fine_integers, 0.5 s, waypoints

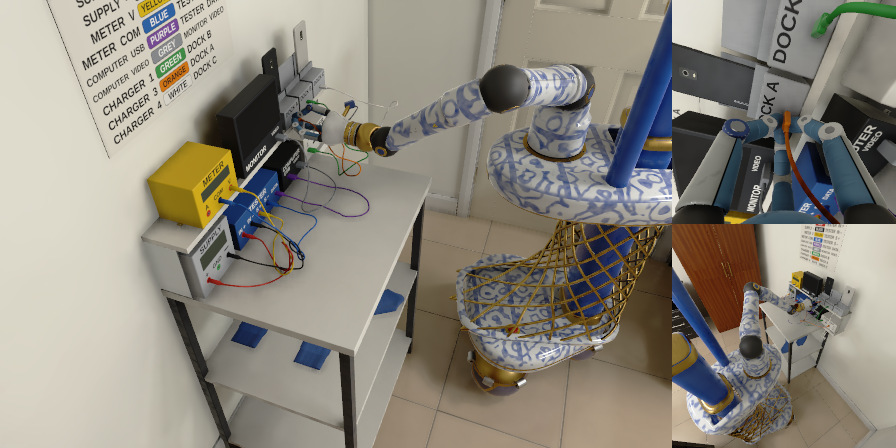R 737 58 1002, 94 -33 2, 9 21 -97, 0, tips 0 -7 145, 3 9 144, -5 0 142. Base. Camera 467 1266 1749, 11 -73 -67, -99 -11 -4
73691,5805,100173,-8193,15034,-12989,0,0,-748,14501,304,867,14383,-478,-34,14243,0,0,0

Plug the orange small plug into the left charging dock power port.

74462,5117,100064,-8184,15058,-12989,2301,-100,1548,12999,-1902,-1136,12278,1921,-1049,12339,-2,1,-1
